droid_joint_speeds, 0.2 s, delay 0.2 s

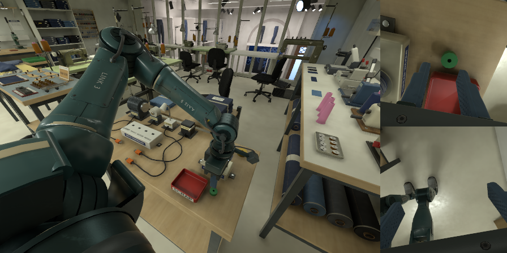R joints -26 120 24 118 -68 74 -142, 378 -332 181, 0 0 -100, 0 -100 0, 110. L joints 121 41 -137 121 -81 58 167, 379 197 74, 0 0 -100, -99 -16 0, 36. Torso joints 435. Base. Head 42 35. Camera 95 59 500, 61 55 -57, 67 -74 0

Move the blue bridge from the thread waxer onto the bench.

[0.00, 0.00, 0.00, 0.00, 0.00, 0.00, 0.00, 0.00, 0.05, 0.04, 0.16, -0.58, 0.29, 0.32, -0.61, 0.67, -0.001, 0.000, 0.000, 0.00, 0.00, 0.00]
